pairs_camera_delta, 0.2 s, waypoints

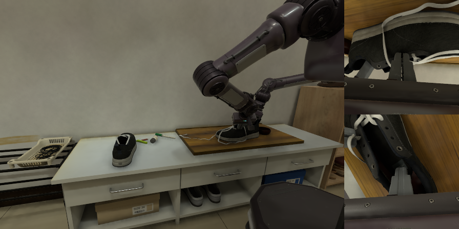R 470 80 1025, -36 91 20, 14 -16 98, 0. L 396 72 955, 13 55 83, -99 3 13, 2. Base. Camera 808, 2 -97 -25

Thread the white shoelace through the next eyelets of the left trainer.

R: position x=+0 y=+0 z=+0 grip=+4 | L: position x=+0 y=-2 z=-3 rotation rx=+1.2 ry=+1.6 rz=+2.9 grip=+1 | base forward=+0 left=+0 turn_left=+0.0
